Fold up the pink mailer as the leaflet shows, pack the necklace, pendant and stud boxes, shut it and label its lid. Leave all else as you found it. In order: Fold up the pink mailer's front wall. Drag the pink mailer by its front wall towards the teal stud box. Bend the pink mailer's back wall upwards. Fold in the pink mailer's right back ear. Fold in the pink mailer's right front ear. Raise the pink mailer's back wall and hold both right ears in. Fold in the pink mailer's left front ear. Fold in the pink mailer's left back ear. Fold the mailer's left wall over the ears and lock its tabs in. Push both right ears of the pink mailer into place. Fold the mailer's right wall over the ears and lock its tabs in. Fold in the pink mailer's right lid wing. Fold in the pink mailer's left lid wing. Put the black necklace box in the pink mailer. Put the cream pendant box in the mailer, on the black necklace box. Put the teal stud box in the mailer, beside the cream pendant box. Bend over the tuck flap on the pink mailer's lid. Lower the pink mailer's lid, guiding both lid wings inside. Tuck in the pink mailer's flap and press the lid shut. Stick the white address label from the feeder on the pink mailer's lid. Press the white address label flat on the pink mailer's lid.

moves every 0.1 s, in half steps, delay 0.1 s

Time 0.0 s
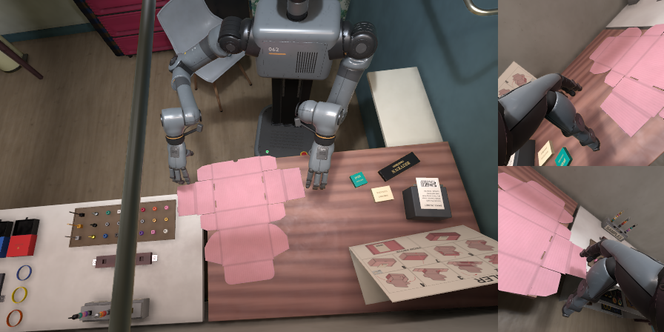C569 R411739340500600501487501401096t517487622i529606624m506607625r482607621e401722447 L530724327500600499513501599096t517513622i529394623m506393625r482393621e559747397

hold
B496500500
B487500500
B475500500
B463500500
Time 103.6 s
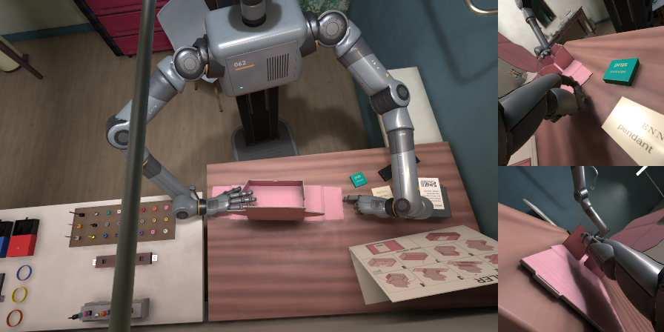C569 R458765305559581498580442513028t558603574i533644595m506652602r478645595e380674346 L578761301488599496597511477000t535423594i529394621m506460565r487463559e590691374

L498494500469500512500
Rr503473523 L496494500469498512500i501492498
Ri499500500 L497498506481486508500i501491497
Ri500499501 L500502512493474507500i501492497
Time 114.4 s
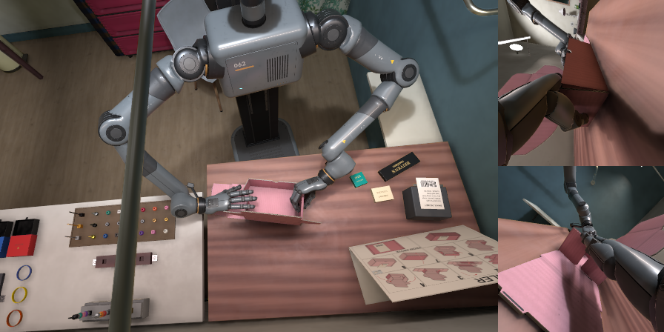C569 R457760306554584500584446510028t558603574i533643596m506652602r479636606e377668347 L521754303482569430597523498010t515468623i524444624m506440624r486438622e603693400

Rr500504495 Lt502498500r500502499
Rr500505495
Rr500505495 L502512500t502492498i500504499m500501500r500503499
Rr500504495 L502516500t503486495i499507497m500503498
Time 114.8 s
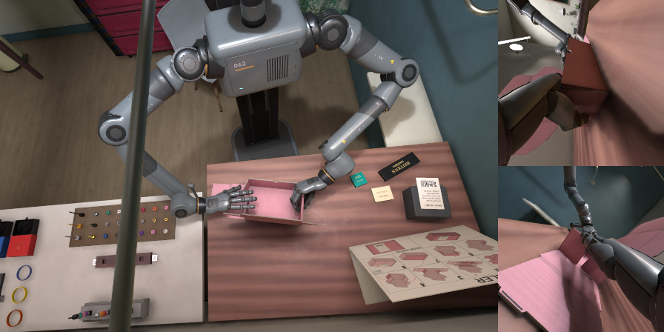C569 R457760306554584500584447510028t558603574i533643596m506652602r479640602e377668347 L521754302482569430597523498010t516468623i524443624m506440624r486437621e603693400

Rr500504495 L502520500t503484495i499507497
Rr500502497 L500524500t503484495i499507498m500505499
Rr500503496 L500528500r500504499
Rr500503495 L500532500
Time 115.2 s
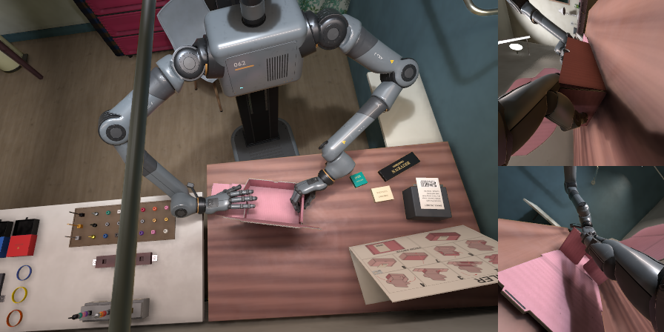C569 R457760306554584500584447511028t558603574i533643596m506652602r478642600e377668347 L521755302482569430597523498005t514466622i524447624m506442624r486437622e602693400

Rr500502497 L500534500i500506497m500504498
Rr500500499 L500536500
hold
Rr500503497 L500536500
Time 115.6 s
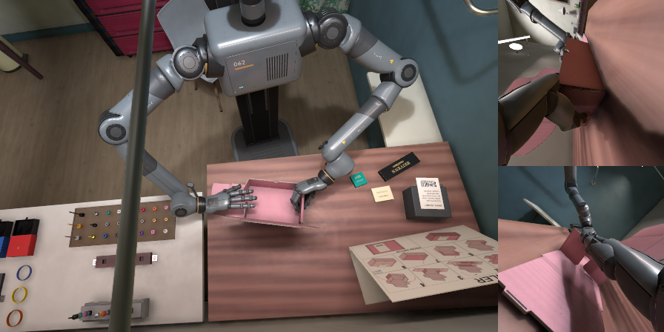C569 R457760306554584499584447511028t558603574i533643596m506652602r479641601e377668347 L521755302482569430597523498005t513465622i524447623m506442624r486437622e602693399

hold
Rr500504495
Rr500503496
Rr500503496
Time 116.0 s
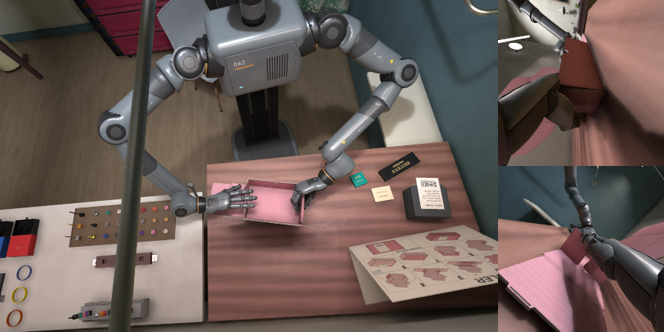C569 R457760306554584499584447511028t558603574i533643596m506652602r478643599e377668347 L522756302482570430597523499005t513465622i524446623m506442624r486437622e602693399

hold
R510500503506512501500r500503495
R520498514510524501500
R522488513510522501500r500502497
R515476506506512501500
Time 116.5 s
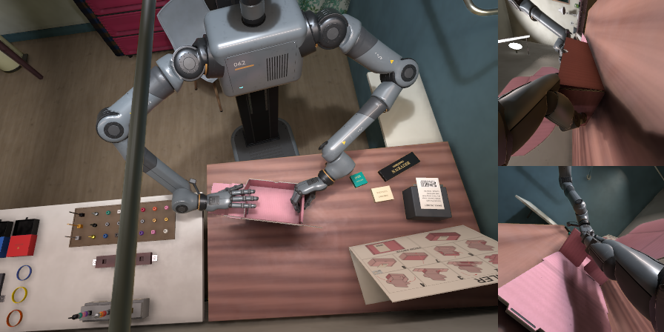C569 R460759309553585498585447499028t558603574i533643596m506652602r478644598e374667350 L522756302482570431597523499004t512465622i524446623m506442624r486437622e602693399

R496470499r500502498
R473468495
R443482495
R419500496502500500500r500502498
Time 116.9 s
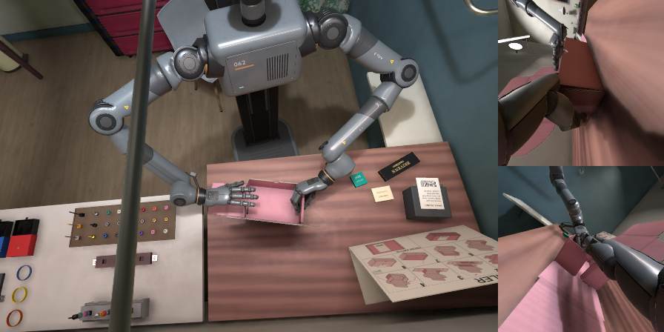C569 R458753310553585497585447495028t558603574i533643596m506652602r478645597e372662353 L522756302482570431597523499004t512465622i524446623m506442624r486437622e602693399

R407512496
R407514496
R439510496
R479506495
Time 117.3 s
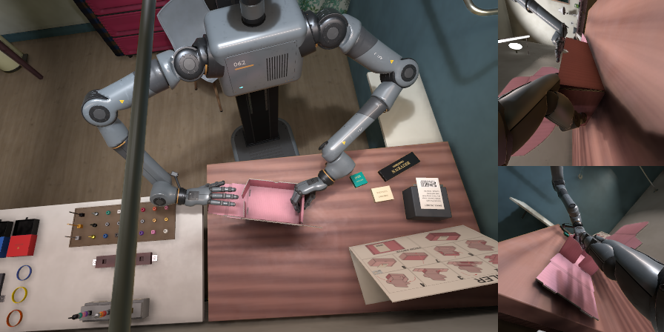C569 R436753310553585497585447495028t558603574i533643596m506652602r478645596e369658359 L522756302482570431597523499005t512465622i524446623m506442624r486437622e602693399

hold
L498536500
hold
hold
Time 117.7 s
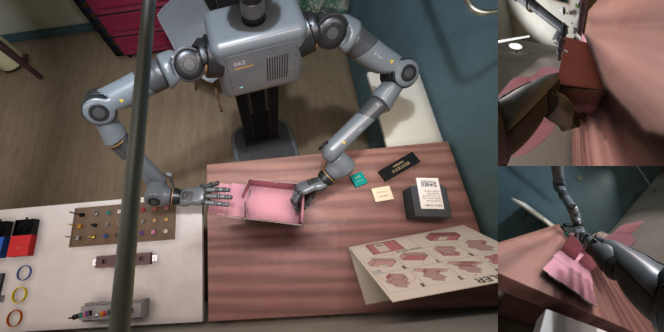C569 R435753310553585497585447495028t558603574i533643596m506652602r478645596e369658359 L522756302482570431597523499004t512465622i524446623m506442624r486437622e602693399

hold
hold
R505502493
hold
hold
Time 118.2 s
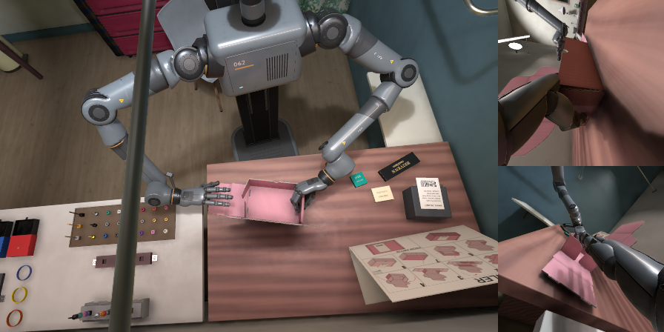C569 R436753310553585497585447495028t558603574i533643596m506652602r478645596e369658359 L522756302482570431597523499004t512465622i524446623m506442624r486437622e602693399

hold
Rt500500501i500499501r500502498
Rt500496505i499494507m500483514r500498503
Rt497489512i498485514m500435524r504458525
Rt489483516i497473520m500397494r509408513
Rt478481514i498479515m500411450r508399467
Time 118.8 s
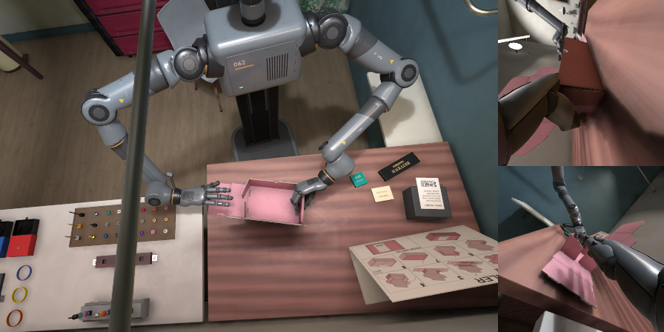C569 R436753310553585497585447495010t560594583i532632607m506609625r481621615e369658358 L522756302482570431597523499004t512465622i524446623m506442624r486437622e602693399

Rt477487507i499487508r504438439
Rt488490503
Rt496491499i500496502
Rt498492499m500500494
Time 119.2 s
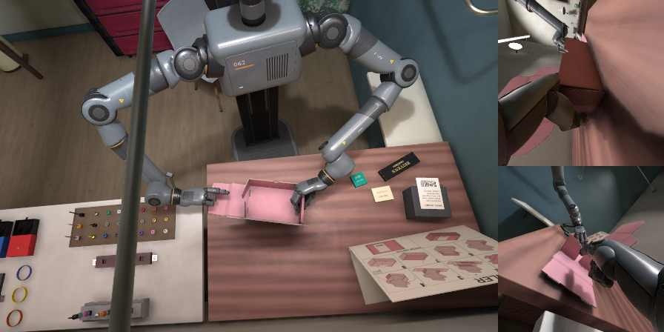C569 R436753310553585497585447495000t538587597i530616618m506540571r487537564e369658359 L522756302482570431597523499004t512465622i524446623m506442624r486437622e602693399

R506502483500504504500i500496502m500501495
R515498458502512516500t498493498i500497501r500500499e505484493
R523498441503516524500t499496499
R529506444503516522500t499497499
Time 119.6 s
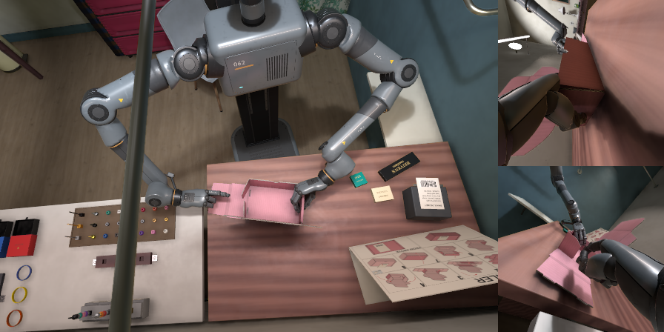C569 R437753306548587495587452492000t536580595i530611620m506540565r487538560e369657358 L522756302482570431597523499004t512465622i524446623m506442624r486437622e602692399

R537516461502512516500
R544518484501508506500
R549516502500506498500
R552512512499506494500
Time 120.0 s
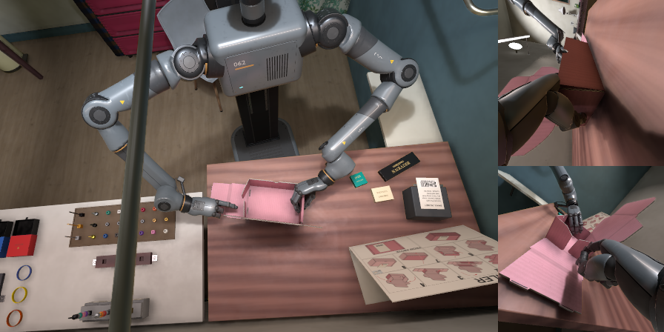C569 R445755299538592493591461482000t535578594i530610620m506540565r487538559e371659354 L522756302482570431597523499004t512465622i524446623m506442624r486437622e602692399

R554506509497510492500
R555506503497520490500
R552508496497528492500
R541508491498528496500
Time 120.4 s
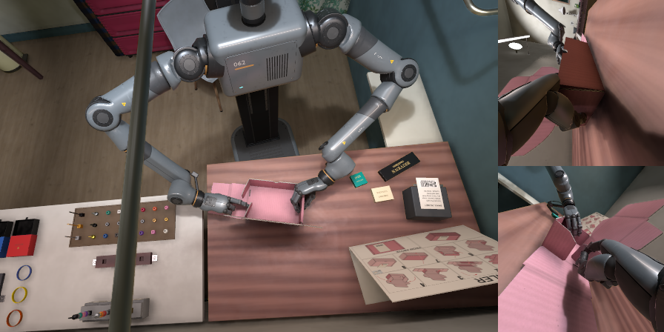C569 R457756302542590486585456473000t535577594i529610620m506540565r487538559e370666358 L522756302482570431597523499004t512465622i524446623m506442624r486437622e602692399

R532508486498526496500e489556540
R537508489500520496500e493580553
R539506489500514498500
R511502478498516500500e511624603
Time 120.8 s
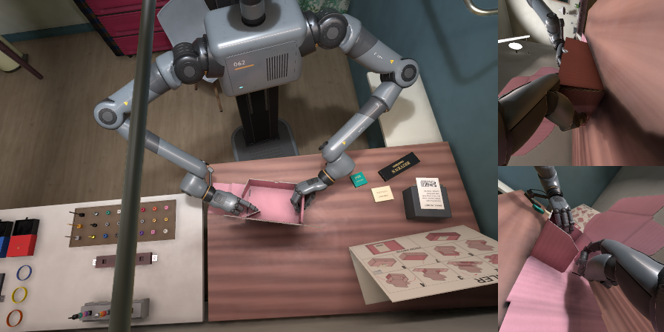C569 R466758301542588479579453460000t535577595i529610620m506540565r487538559e368684369 L522756302482570431597523499004t512465622i524446623m506442624r486437622e602693399

R499502474498518500500e524610596
R499504476500518502500e533588572
R500504480500512502500
R499504490
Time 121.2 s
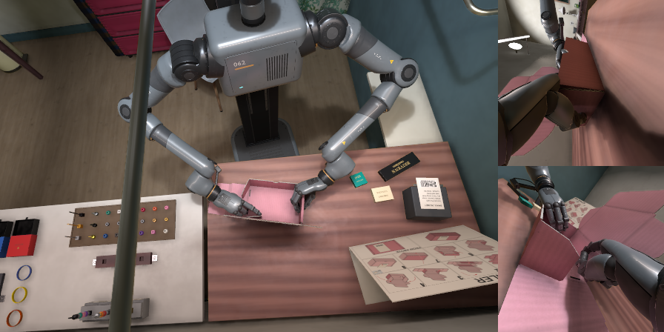C569 R466758298539588475574453452000t535577595i530610620m506540565r487538559e373700383 L522756302482570431597523499004t512465622i524446623m506442624r486437622e602693399

R494504501500496500500
R491504509500490500500i500500501e477456477
R489502511502488500500e471438465
R483504510502490502500e473430461
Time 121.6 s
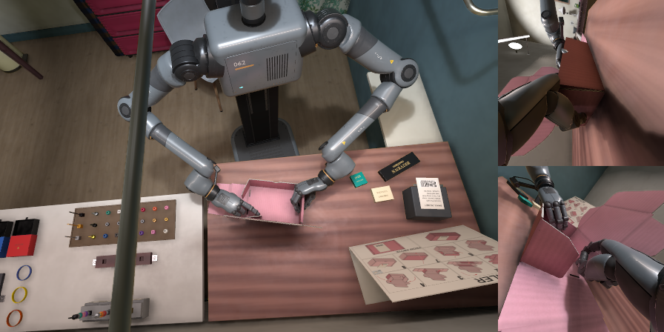C569 R464758299540588475575453453000t535577594i530610621m506540565r487538559e371696382 L522756302482570431597523499004t512465622i524446623m506442624r486437622e602693399

R479504509502492502500i500502499e480440470
R475504509502486504500i500501500e490480503
R463500509503474506500i500501499e500518532
R446498503505466505500i500501499e504526530
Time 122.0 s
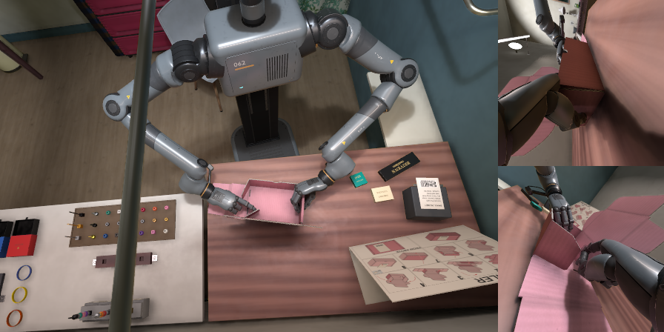C569 R459757304541589480581455462000t535577595i530612621m506540565r487538559e367687380 L522756302482570431597523499004t512465622i524446623m506442624r486437622e602692399

R436498488505466505500e507518507
R440494503505476507500i500499500e495490507
R455486544505494509500e472446534
R473486572505506511500e465424545
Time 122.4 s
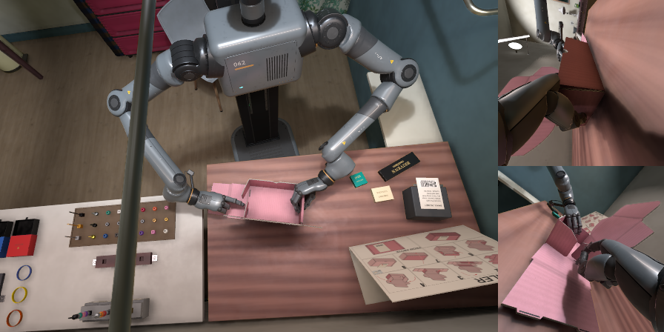C569 R446755307540591490589459478000t535577595i530611620m506540565r487538559e364684385 L522756302482570431597523499004t512465622i524446623m506442624r486437622e602692399

R489494572505508511500e474428535
R507506541503504508500e489458509
R528514500502496504500
R541514475502492502500
